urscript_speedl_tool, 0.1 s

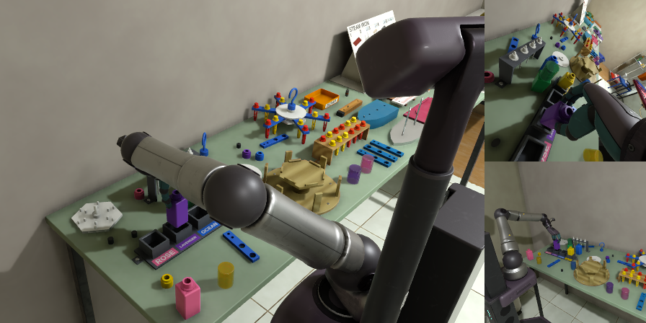R -126 754 930, 0 100 0, 68 0 73, 36, tips 15 19 124, 24 70 125, 7 71 125, -10 43 56, -22 42 51. Base. Camera 880, 3 56 83, 100 -5 0

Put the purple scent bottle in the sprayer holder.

speedl(in_tool([-0.004, 0.000, 0.002, 0.00, 0.00, 0.00]), a=5)
rq_move(198)
set_thumb([0.000, 0.000, 0.000])
set_index([0.000, 0.000, 0.000])
set_middle([0.000, 0.000, 0.000])
set_ring([0.000, 0.000, 0.000])
set_little([0.000, 0.000, 0.000])
set_base([0.000, 0.000, 0.00])
